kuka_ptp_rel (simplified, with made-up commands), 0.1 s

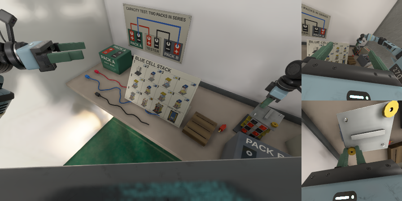R joints 98 63 -111 60 101 -71 -44, 476 -590 146, 2 1 -100, -62 78 -1, 22. L joints 43 46 -10 113 -66 58 -23, 455 192 455, 32 -94 -7, -92 -33 23, 110. Torso joints 513. Base. Camera 95 -3 635, 66 -2 -75, -4 -100 0

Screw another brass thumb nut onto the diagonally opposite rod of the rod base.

R: PTP_REL {A1 -0.22, A2 -0.10, A3 0.37, A4 -0.21, A5 -0.16, A6 -0.32, A7 10.96}
R: GRIP(20.4)
